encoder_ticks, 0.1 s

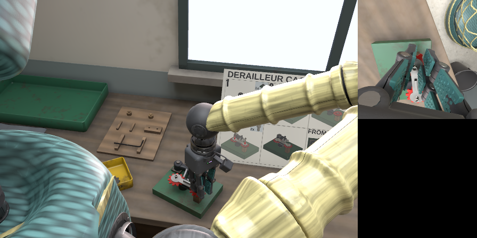R joints 117 49 44 133 -93 -60 33, 527 -199 97, 0 0 -100, -71 71 0, 15. Torso joints 662. Camera -182 -251 897, 77 12 -62, 15 -99 -1
3383,2602,2543,3558,988,1369,2418,15,662

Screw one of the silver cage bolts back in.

3386,2601,2538,3550,992,1372,2133,15,663
